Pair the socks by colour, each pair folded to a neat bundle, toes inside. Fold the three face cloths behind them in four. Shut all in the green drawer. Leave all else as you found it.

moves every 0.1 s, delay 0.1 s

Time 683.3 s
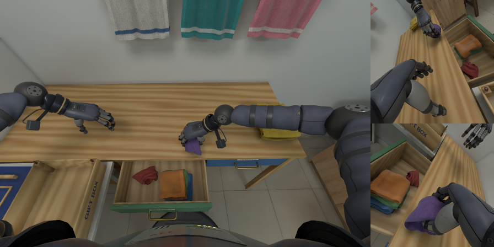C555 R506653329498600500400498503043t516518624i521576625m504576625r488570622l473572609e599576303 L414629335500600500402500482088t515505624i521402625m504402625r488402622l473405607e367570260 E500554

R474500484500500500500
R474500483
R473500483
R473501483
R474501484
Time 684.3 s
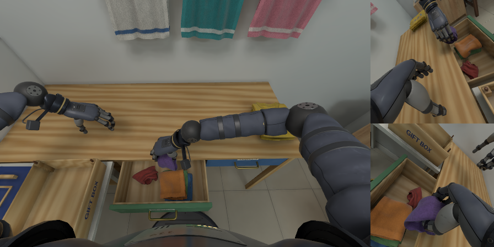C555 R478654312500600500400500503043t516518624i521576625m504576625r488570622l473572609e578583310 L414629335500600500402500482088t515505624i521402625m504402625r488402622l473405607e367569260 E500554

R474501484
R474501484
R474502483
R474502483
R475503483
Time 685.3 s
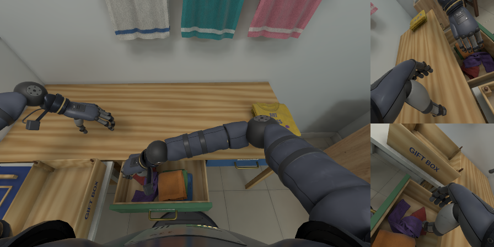C555 R454657297500600500400500503050t515514624i521579625m504580625r488580622l473581609e557593308 L414629335500600500402500482088t515505624i521402625m504402625r488402622l473405607e367569260 E500554

R501500500
hold
Rt500501500i500499500r500499500l500499500
R501503500t500503500r500497500l500497500
R502508499500500499500t501510499i500495500m500498500
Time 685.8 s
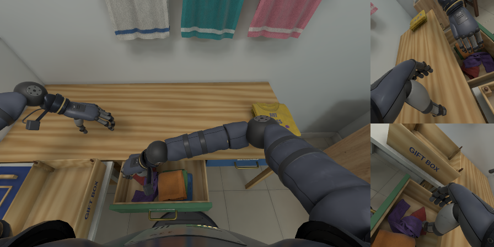C555 R454657297500600500400500503049t515515624i521579625m504580625r488579622l473581609e557593308 L414629335500600500402500482088t515505624i521402625m504402625r488402622l473405607e367569260 E500554

R504515498t500503500i500498500m500499500
R505519497500500498500t500509499i500495500m500497500
R506522498t500497500i500501500
R506523498500500498500i500501500
R506524497t500495501
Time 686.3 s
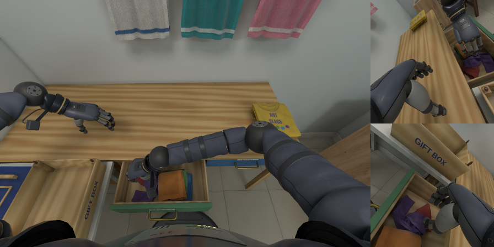C555 R457668296503600500400503503041t515520624i521576625m504576625r488577622l472579609e557598305 L414629335500600500402500482088t515505624i521402625m504402625r488402622l473405607e367569260 E500554

R505523497500500499500
R505523498500500498500
R504523498
R502524498
R502524499
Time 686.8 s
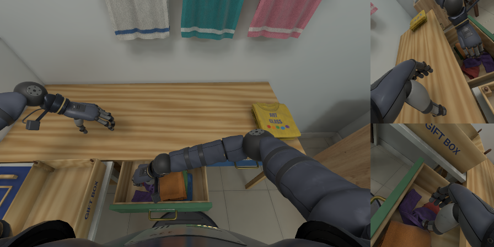C555 R459680294505600500400505503044t515518625i521576625m504576625r488577622l472579609e556603301 L414629335500600500402500482088t515505624i521402625m504402625r488402622l473405607e367569260 E500554

R501522499e495507494
R501520499e494506495
R500517499
R500513499
R500507500
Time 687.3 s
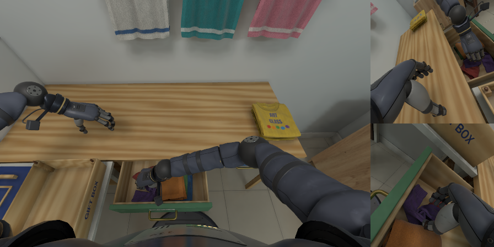C555 R459690294505600500400505503043t515518625i521576625m504576625r488577622l472579609e553606298 L414629335500600500402500482088t515505624i521402625m504402625r488402622l473405607e367569260 E500554

hold
hold
Rt500502500i500499500r500498500l500499500
R500501500r500496500l500496500
R500504500t500509499i500496500m500498500
R500506500t500502500m500496500
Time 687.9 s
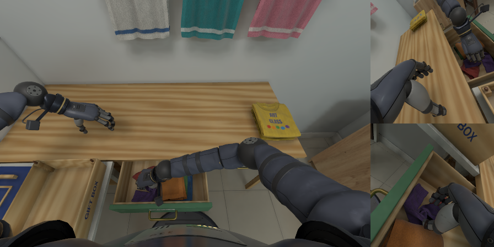C555 R459692294505600500400505503039t515521624i521575625m504576625r488574622l472576609e553607298 L414629335500600500402500482088t515505624i521402625m504402625r488402622l473405607e367569260 E500554

R500506500t500506499i500497500m500498500
R500506500t501512498i500493499m500497500
R500505499t500498500i499500500m500499500
R500506500i500502500
R500506501
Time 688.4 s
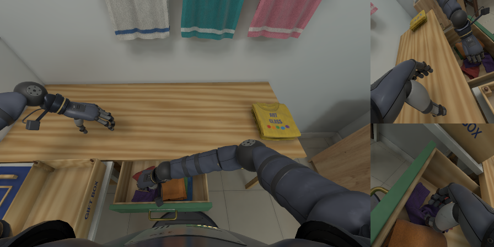C555 R459695294505600500400505503032t515525624i521571625m504572625r488573622l472575609e551608296 L414629335500600500402500482088t515505624i521402625m504402625r488402622l473405607e367569260 E500554

R500506501
R500505501
R499505501
R498505500
R499506500e498506494
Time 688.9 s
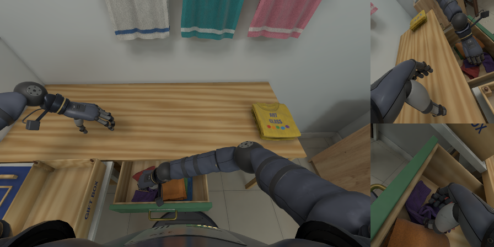C555 R459698295505600500400505503035t515522624i521573625m504572625r488573622l472575609e550609295 L414629335500600500402500482088t515505624i521402625m504402625r488402622l473405607e367569260 E500554

R499506501e499507493
R500506501e499506494
R499505502e498505495
R499504501e499505494
hold
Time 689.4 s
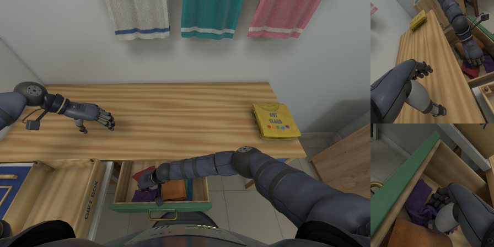C555 R458701295505600500400505503036t515522624i521573625m504572625r488573622l472575609e549612292 L414629335500600500402500482088t515505624i521402625m504402625r488402622l473405607e367569260 E500554

R500501500
hold
hold
Rt500501500i500499500m500499500r500497500l500498500
Rt500505500i500496500m500496500r500494500l500495500
Rm500496500r500494500l500495500
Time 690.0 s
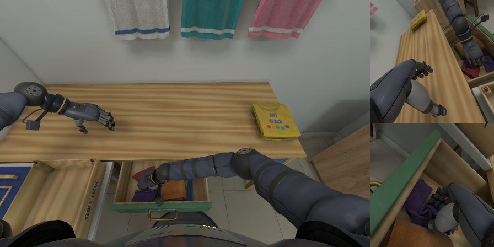C555 R458701295505600500400505503033t515523624i521571625m504571625r488570622l472573609e549612292 L414629335500600500402500482088t515505624i521402625m504402625r488402622l473405607e367569260 E500554

Rt500504500i500496500m500496500r500494500l500495500
Rt500504500i500496500m500496500r500494500l500495500
Ri500496500m500496500r500494499l500495500
Rt500504500i500495500m500496500r500494499l500495500
Rt500504500i500495500m500496500r500494500l500495500
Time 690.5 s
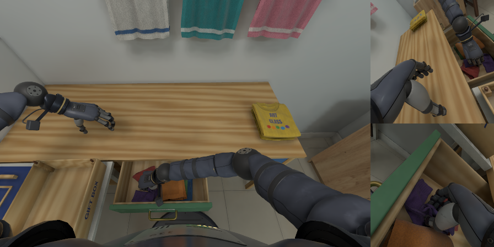C555 R458701295505600500400505503020t515529624i521564625m504564625r488561621l472565609e549612292 L414629335500600500402500482088t515505624i521402625m504402625r488402622l473405607e367569260 E500554

Rt500504500i500495500m500496500l500495500
Rt499504500i500495500m500496500r500495500l500495500
Rt499504500i500495500m500496500r500494500l500495500
Rt500505500i500495500m500495500r500494500l500495500
Rt500505500i500494500m500495500r500494500l500495500
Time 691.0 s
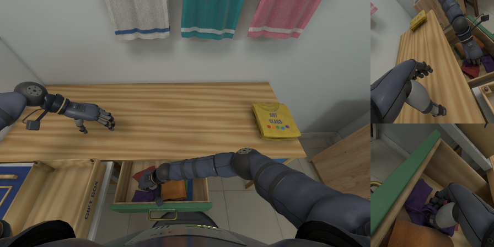C555 R458701295505600500400505503008t515534625i521557626m504558625r488553622l472557609e549612292 L414629335500600500402500482088t515505624i521402625m504402625r488402622l473405607e367569260 E500554

Rt500505500i500494500m500495500r500494499l501495500
Rt500506500i500493499m500495500l501495500
Rt500506499i500493498m500495500l500495500
Rt500508499i500493498m500494500l500497500
Rt500504499m500493499
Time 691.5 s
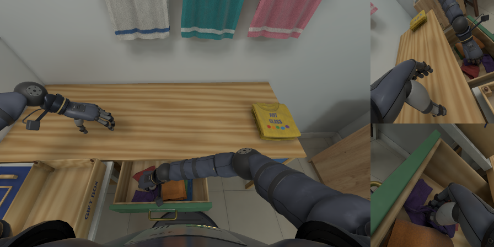C555 R458701295505600500400505503001t515537626i522552626m504552627r488547621l472549609e549612292 L414629335500600500402500482088t515505624i521402625m504402625r488402622l473405607e367569260 E500554

Rt501514496i499493498m500496498
Rt502526490i498487495m501493495
Rt504537484i497482492m501491494
Rt504536483
Ri497481492
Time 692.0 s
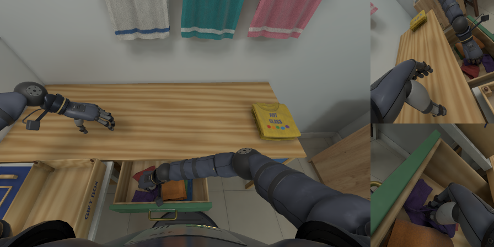C555 R458701295505600500400505503000t515539625i521552626m504551626r488547621l472549609e549612292 L414629335500600500402500482088t515505624i521402625m504402625r488402622l473405607e367569260 E500554

hold
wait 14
R500497500
R499494499e504503497
R498490499e505505496
R497488498e505504497
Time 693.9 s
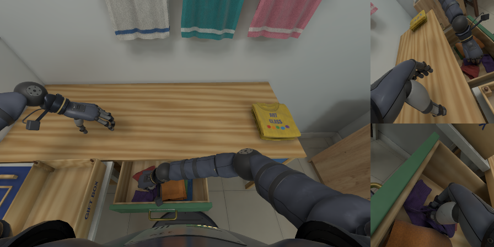C555 R458699295505600500400505503000t514539625i520552626m503551626r488547621l472549609e550613291 L414629335500600500402500482088t515505624i521402625m504402625r488402622l473405607e367569260 E500554

R497486499
R497487499500501501500
R497487500
R497487499
R498488499
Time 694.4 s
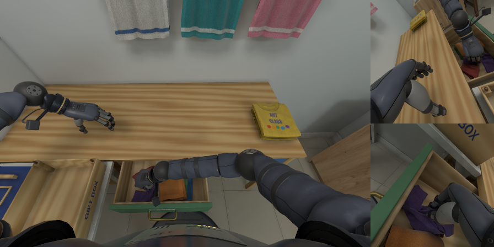C555 R456692294504600500400504504000t514539625i520552626m503551626r488547621l472549609e552613292 L414629335500600500402500482088t515505624i521402625m504402625r488402622l473405607e367569260 E500554

R498489499
R498491499
R498494499
hold
hold
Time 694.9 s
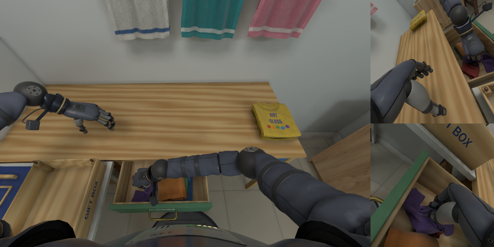C555 R455688294504600500400504504000t514539625i520552626m503551626r488547621l472549609e553612293 L414629335500600500402500482088t515505624i521402625m504402625r488402622l473405607e367569260 E500554

R500499500
hold
hold
hold
R499495500500500501500
R499489500
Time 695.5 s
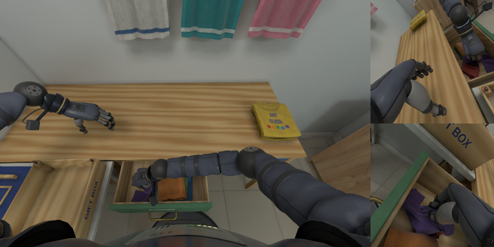C555 R455687294504600500400504504000t514539625i520552626m503551626r488547621l472549609e553612293 L414629335500600500402500482088t515505624i521402625m504402625r488402622l473405607e367569260 E500554

R498482500
R497479500
R496477500500499501500
R497477499
R497476500
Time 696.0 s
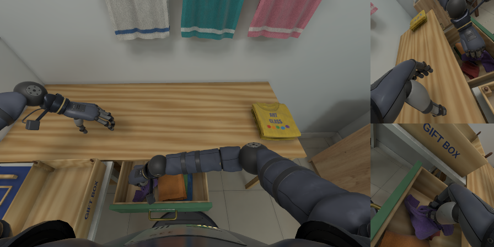C555 R453676294502600500400502503000t514539625i520552626m503551626r488547621l472549609e554609296 L414629335500600500402500482088t515505624i521402625m504402625r488402622l473405607e367569260 E500554

R497476500e500490509
R497477500500500501500e500490509
R498477501
R499477502
R500476503
